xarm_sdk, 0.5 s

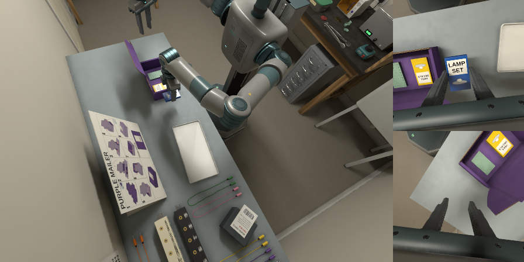R 514 -323 212, 0 0 -100, 92 40 0, 50. L 562 53 111, -1 1 -100, 12 99 1, 50. Base. Camera 815 545 960, -28 -27 -92, -85 52 11
right.set_servo_cartesian([513.8, -322.8, 212.1, 179.9, 0.0, 113.3])
right.set_gripper_position(331)
left.set_servo_cartesian([561.9, 53.3, 111.2, 179.6, -0.4, 173.3])
left.set_gripper_position(333)
base.move(0.0, 0.0, 0.0)

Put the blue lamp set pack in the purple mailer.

right.set_servo_cartesian([513.7, -323.2, 212.2, 179.9, 0.0, 113.3])
left.set_servo_cartesian([560.0, -68.1, 88.4, 180.0, 0.0, 173.2])
left.set_gripper_position(285)
